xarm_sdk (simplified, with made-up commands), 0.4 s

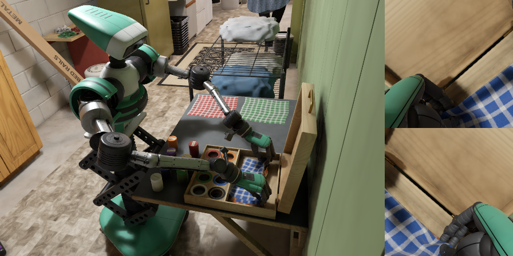R 684 -261 36, 24 8 -97, 95 16 25, 0, tips 16 41 123, 21 56 125, 4 56 125, -13 51 122, -28 54 109. L 686 -66 37, 25 -8 -97, -95 19 -26, 0, tips 16 -41 123, 22 -56 125, 4 -55 125, -13 -51 122, -28 -52 109. Base. Camera 725 -1030 837, -28 79 -55, 96 28 -8
right.set_servo_cartesian([684.2, -261.5, 36.1, 165.4, -2.3, 100.1])
right.set_gripper_position(0)
right.move_thumb(15.6, 40.8, 122.7)
right.move_index(21.5, 55.7, 125.0)
right.move_middle(3.8, 55.9, 124.8)
right.move_ring(-12.5, 51.1, 121.9)
right.move_little(-27.8, 54.0, 109.4)
left.set_servo_cartesian([685.6, -65.6, 37.1, -165.1, -1.6, -101.5])
left.set_gripper_position(0)
left.move_thumb(15.7, -41.0, 123.3)
left.move_index(21.6, -55.6, 125.3)
left.move_middle(4.2, -54.9, 125.0)
left.move_ring(-12.5, -50.5, 121.6)
left.move_little(-28.0, -52.3, 109.2)
base.move(0.0, 0.0, 0.0)

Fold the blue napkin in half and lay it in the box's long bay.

right.set_servo_cartesian([690.0, -261.8, 34.0, 165.3, -2.2, 100.1])
right.move_thumb(15.6, 46.1, 120.8)
right.move_index(21.2, 52.0, 123.7)
right.move_middle(4.0, 53.9, 123.9)
right.move_little(-27.8, 53.9, 109.4)
left.set_servo_cartesian([689.2, -65.1, 34.5, -164.9, -1.6, -101.5])
left.move_thumb(15.5, -47.3, 121.2)
left.move_index(21.0, -50.1, 123.3)
left.move_middle(4.6, -52.6, 124.0)
left.move_ring(-12.6, -50.5, 121.6)
left.move_little(-27.9, -53.1, 109.2)
base.move(0.2, 0.0, 0.0)
